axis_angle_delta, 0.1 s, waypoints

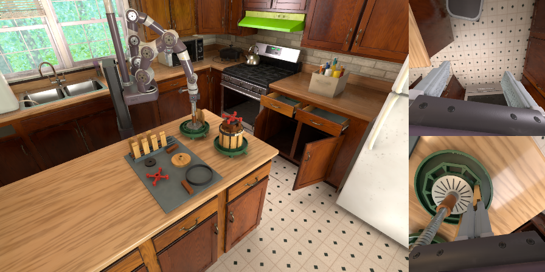R 342 -334 1071, -1 1 -100, 37 93 0, 5. L 320 187 1272, 0 -1 -100, 1 100 -1, 94. Base. Camera -99 -1649 1777, 30 77 -57, 92 -38 -3

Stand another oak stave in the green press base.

right position: 0.0 0.0 -0.1; rotation: -0.44 -0.89 -0.11 0.3; gripper: 2.6
left position: 0.0 0.0 0.0; rotation: -0.59 -0.79 0.16 0.2
base: 0.0 0.0 0.0
